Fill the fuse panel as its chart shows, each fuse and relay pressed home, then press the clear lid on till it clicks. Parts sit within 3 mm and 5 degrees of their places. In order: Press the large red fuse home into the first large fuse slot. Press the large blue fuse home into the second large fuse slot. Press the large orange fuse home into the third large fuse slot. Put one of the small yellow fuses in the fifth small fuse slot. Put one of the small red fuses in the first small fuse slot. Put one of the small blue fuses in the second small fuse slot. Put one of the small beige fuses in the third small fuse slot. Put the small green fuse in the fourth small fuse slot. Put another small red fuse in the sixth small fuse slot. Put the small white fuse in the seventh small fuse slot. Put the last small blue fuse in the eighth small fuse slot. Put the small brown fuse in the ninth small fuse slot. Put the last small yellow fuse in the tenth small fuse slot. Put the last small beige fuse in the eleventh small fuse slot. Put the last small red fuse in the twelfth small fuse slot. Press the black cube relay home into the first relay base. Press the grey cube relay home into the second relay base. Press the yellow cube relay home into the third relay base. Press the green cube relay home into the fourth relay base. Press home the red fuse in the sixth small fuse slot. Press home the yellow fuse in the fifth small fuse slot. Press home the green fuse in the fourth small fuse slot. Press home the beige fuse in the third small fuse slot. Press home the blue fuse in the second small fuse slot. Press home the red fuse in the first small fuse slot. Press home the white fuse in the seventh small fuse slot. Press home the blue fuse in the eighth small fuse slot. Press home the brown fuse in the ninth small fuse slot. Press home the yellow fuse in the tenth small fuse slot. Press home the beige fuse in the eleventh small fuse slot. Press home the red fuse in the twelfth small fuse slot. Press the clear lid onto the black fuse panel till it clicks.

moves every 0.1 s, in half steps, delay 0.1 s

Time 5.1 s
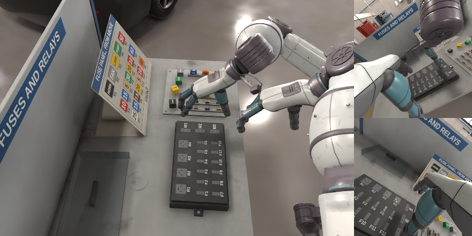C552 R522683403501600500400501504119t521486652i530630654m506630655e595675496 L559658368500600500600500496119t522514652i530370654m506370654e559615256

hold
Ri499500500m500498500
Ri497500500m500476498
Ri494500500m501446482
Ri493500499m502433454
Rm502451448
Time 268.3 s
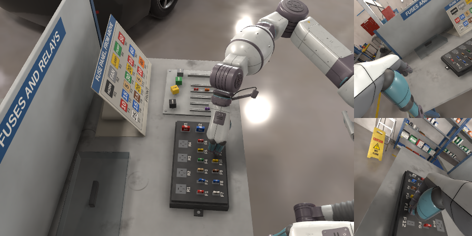C552 R533713386499600496470496405000t521550652i525568654m509556578e607660502 L557658285500600500600500496119t522514652i530370654m506370654e610651183

hold
hold
R496510503
R496504503
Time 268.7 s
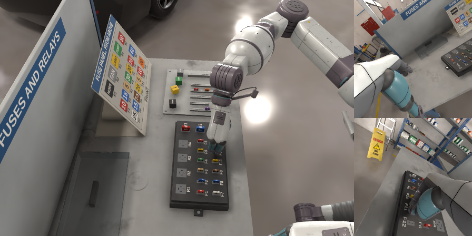C552 R533713386499600496470496405000t521550652i525568654m509556578e607660502 L557658286500600500600500496119t522514652i530370654m506370654e609651183

R496502501
hold
hold
R500500500
hold
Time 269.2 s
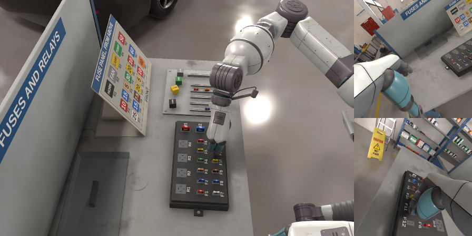C552 R533713386499600497470497405000t520550652i525568654m509556578e607660502 L556658286500600500600500496119t522514652i530370654m506370654e609651183

hold
hold
Rt504522491i504477490
Rt502509497i502490497
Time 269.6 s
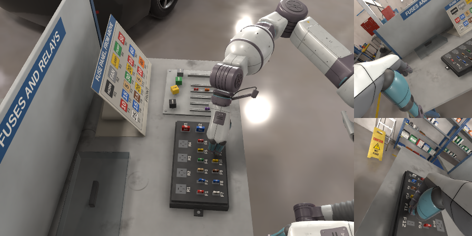C552 R533713386499600497470497405000t520550652i526568654m509556578e607660502 L556658286500600500600500496119t522514652i530370654m506370654e609651183

Rt500499500i499500500
Ri497501500
Rt499499500
R498502500i500501500
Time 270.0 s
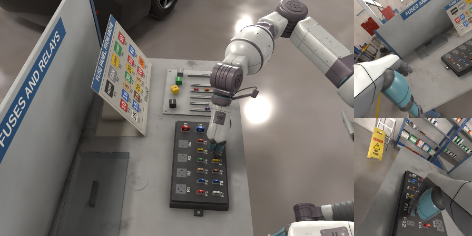C552 R533713386499600497470497405000t520547653i524570655m509556578e607660502 L556658286500600500600500496119t522514652i530370654m506370654e609651183

Rt500499499i500502499
Rt500497499i500503499
Ri499503499
Rt500498500i500502500
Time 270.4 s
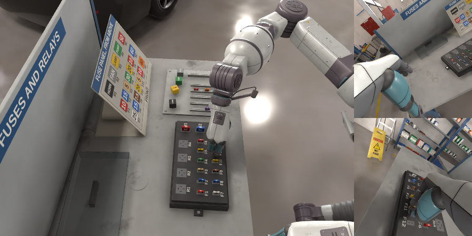C552 R533713386499600497470497405000t520545652i524572654m509556578e607660502 L556658286500600500600500496119t522514652i530370654m506370654e609651183

Rt501498501i500501501m500500502
R500492500t501498501i500501501m500498509
R498480502t501498501m500499506
R496462509m499499509
R494452520500502500500i500501500m499500507
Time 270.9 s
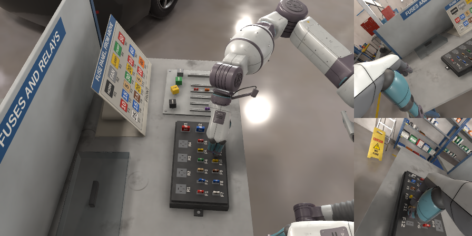C552 R532711386499600497470497405002t521542653i524574655m509555585e607659502 L556658286500600500600500496119t522514652i530370654m506370654e609651183

R491458538498506500500
R489474559498508500500e540498518
R486488582498510500500m500500502
R483496599498512500500
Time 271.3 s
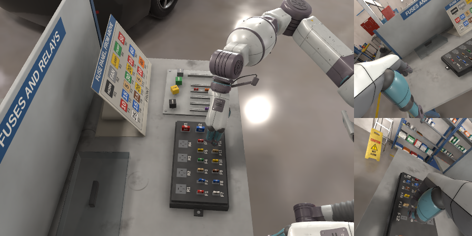C552 R531704395498600496466495406003t521542653i524575655m508554592e615659505 L556658286500600500600500496119t522514652i530370654m506370654e609651183

R481500610498512500500
R479502612498512500500e562518524
R478502615500514500500
R478500615500514500500
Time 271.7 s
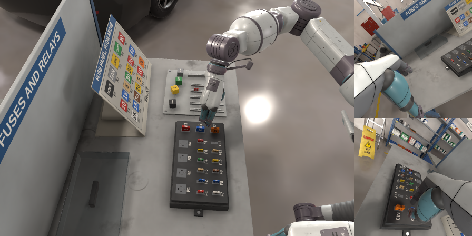C552 R527703417498600494459493409003t521542653i524575655m508554593e627664511 L556658286500600500600500496119t522514652i530370654m506370654e610651183

R480500614500514500500
R480500614498514502500
R480500614498514502500
R480502614498514502500e534508506
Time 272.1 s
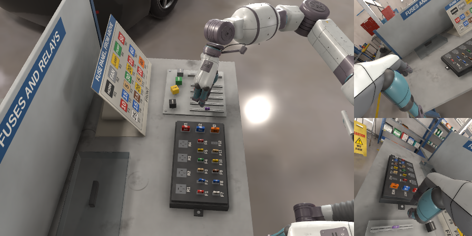C552 R523703437496600493451492413003t521542653i524575655m508554593e635667513 L556658286500600500600500496119t522514652i530370654m506370654e610651183

R478500613500514500500e527504503
R479502610500514500500e523502504
R483514597500512500500
R485528578500510502500
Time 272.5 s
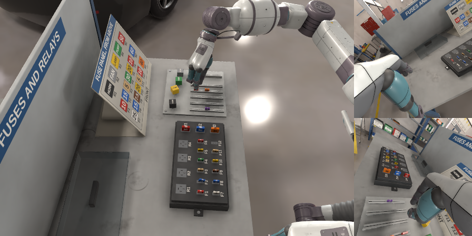C552 R519704462495599491442490419003t521542653i524575655m508554593e642669514 L556658286500600500600500496119t522514652i530370654m506370654e610651183

R492540551
R494540524
R497528507
R500514500
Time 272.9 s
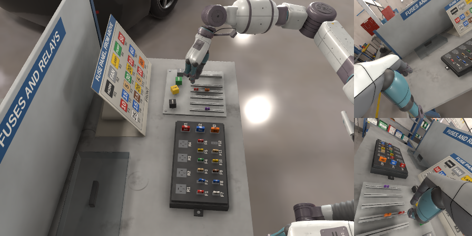C552 R518710471494599491440489421003t521542653i524575655m508554593e643670515 L556658286500600500600500496119t522514652i530370654m506370654e610651183

hold
hold
hold
R502502500500494500500
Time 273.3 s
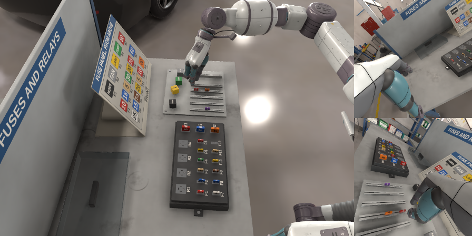C552 R518712471494599492440490421003t521542653i524575655m508554593e643671515 L556658286500600500600500496119t522514652i530370654m506370654e610651183

R504506497500488500500
R505512495500478500500
R507514495500472500500
R509516494500468498500
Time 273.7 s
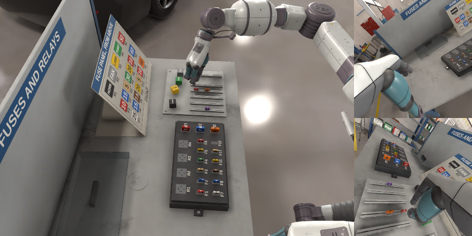C552 R518713471494599491446490416003t521542653i524575655m508554593e642671514 L556658286500600500600500496119t522514652i530370654m506370654e609651183

R509516494500468498500
R507520495500472498500
R505524497500478500500
R504528499500488500500e489498498
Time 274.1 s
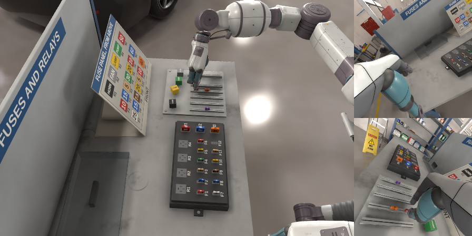C552 R520716469496599490465489407003t521542653i524575655m508554593e637671514 L556658286500600500600500496119t522514652i530370654m506370654e609651183

R502528500e496496501
R502518500
hold
hold
